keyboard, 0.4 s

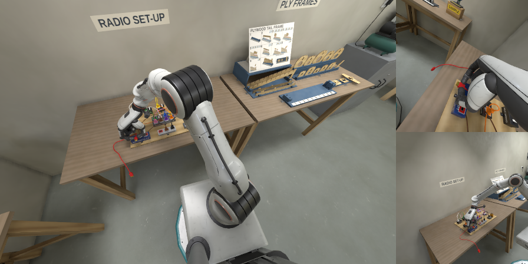R -361 655 423, 5 99 -15, -94 0 -35, 2, tips 24 50 154, 26 83 156, 9 64 89, -14 61 79, -31 59 72. Base. Camera 714, 0 81 58, 100 0 0

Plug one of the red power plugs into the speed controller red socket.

> d2 f8 x2
